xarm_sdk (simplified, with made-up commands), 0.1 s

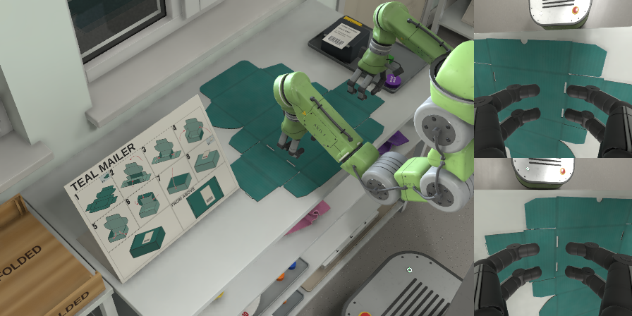R 463 -126 109, 0 26 -97, 0 97 26, 32, tips 18 -24 130, 18 24 131, -18 24 131, -18 -24 131. L 465 143 110, 0 -26 -97, 1 97 -26, 33, tips 18 25 131, 18 -25 131, -18 -25 131, -18 24 131. Base. Camera -204 1071 1370, 46 -46 -76, -71 -70 0
right.set_servo_cartesian([463.2, -125.7, 109.4, 165.0, 0.0, 179.8])
right.set_gripper_position(217)
right.move_thumb(18.4, -24.2, 130.3)
right.move_index(18.4, 24.0, 130.6)
right.move_middle(-18.4, 24.0, 130.6)
right.move_ring(-18.4, -24.0, 130.6)
left.set_servo_cartesian([465.1, 142.6, 109.6, -164.9, 0.1, 179.7])
left.set_gripper_position(224)
left.move_thumb(18.4, 24.6, 130.7)
left.move_index(18.4, -24.6, 130.8)
left.move_middle(-18.4, -24.6, 130.8)
left.move_ring(-18.4, 24.4, 130.7)
base.move(0.0, 0.0, 0.0)

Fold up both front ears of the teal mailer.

right.set_servo_cartesian([439.2, -139.0, 69.9, 165.0, -0.1, 178.8])
right.set_gripper_position(221)
right.move_thumb(18.4, -24.8, 131.2)
right.move_index(18.4, 24.2, 130.7)
right.move_middle(-18.4, 24.2, 130.7)
right.move_ring(-18.4, -24.3, 130.7)
left.set_servo_cartesian([446.9, 176.0, 73.1, -164.9, 0.0, 179.2])
left.set_gripper_position(223)
left.move_thumb(18.4, 24.3, 130.7)
left.move_index(18.4, -24.2, 130.9)
left.move_middle(-18.4, -24.2, 130.9)
left.move_ring(-18.4, 24.2, 130.8)
